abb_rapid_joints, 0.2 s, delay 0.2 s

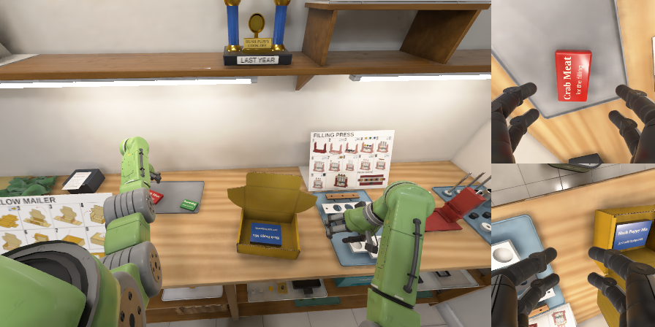R joints 10 -22 86 56 84 -153 -33, 492 -193 167, 11 29 -95, -13 95 27, 37, tips 19 -27 146, 18 26 146, -18 26 146, -18 -26 146. L joints 39 43 31 20 24 -103 -14, 552 621 85, 3 21 -98, -99 13 0, 95, tips 19 59 147, 18 -52 146, -18 -52 146, -18 55 147. Torso joints 716. Base. Camera 115 23 750, 72 19 -67, 26 -97 0
T_ROB_R: MoveAbsJ [10.2,-22.0,86.2,55.8,84.3,-153.5,-33.0], vmax, fine, tool0;
T_ROB_R: g_MoveTo 36.8;
T_ROB_R: Set_thumb [18.5,-26.5,146.5];
T_ROB_R: Set_index [18.4,26.3,146.4];
T_ROB_R: Set_middle [-18.4,26.2,146.5];
T_ROB_R: Set_ring [-18.4,-26.0,146.5];
T_ROB_L: MoveAbsJ [38.6,42.7,31.3,20.2,23.6,-102.9,-14.1], vmax, fine, tool0;
T_ROB_L: g_MoveTo 95.1;
T_ROB_L: Set_thumb [18.5,59.1,146.8];
T_ROB_L: Set_index [18.4,-52.0,146.4];
T_ROB_L: Set_middle [-18.4,-52.0,146.4];
T_ROB_L: Set_ring [-18.4,55.4,146.6];
Set_torso [715.6];
Set_base [0.0,0.0,0.0];

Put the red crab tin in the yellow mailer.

T_ROB_R: g_MoveTo 36.6;
T_ROB_R: Set_thumb [18.4,-25.9,147.2];
T_ROB_R: Set_index [18.4,26.4,146.2];
T_ROB_R: Set_middle [-18.4,25.6,146.5];
T_ROB_R: Set_ring [-18.4,-25.9,146.5];
T_ROB_L: MoveAbsJ [38.6,43.1,28.5,20.2,22.1,-99.6,-15.2], vmax, fine, tool0;
T_ROB_L: g_MoveTo 76.9;
T_ROB_L: Set_thumb [18.5,45.7,146.8];
T_ROB_L: Set_index [18.4,-46.0,146.4];
T_ROB_L: Set_middle [-18.4,-46.0,146.4];
T_ROB_L: Set_ring [-18.4,45.6,146.6];
Set_base [0.0,-0.2,0.0];
